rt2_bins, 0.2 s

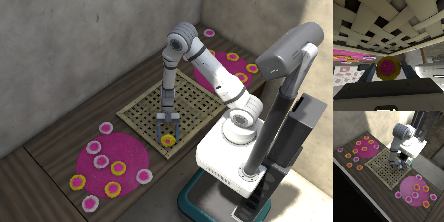R 322 190 72, -53 65 -54, -77 -64 -2, 74. Base. Camera -155 822 1360, 36 -47 -80, -79 -62 1

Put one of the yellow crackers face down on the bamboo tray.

0 127 128 127 129 131 127 88 128 128 128
